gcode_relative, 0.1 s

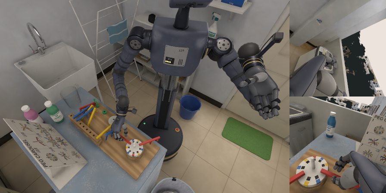R 470 -221 112, 18 33 -93, 89 -45 2, 16, tips 15 31 125, 23 62 126, 7 63 126, -10 42 59, -22 40 53. L 516 247 656, 85 -52 4, -50 -80 34, 96, tips 15 12 123, 21 -106 124, 4 -106 125, -13 -107 122, -28 -104 102. Base. Camera 876 -25 1003, -64 -12 -76, -20 98 2

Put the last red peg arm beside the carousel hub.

T1 G91 G1 X-7.5 Y-12.4 Z2.7 A-1.3 B-0.3 C-3.7 S16.4
T1 M100 (ring) 0.0 -0.5 2.0
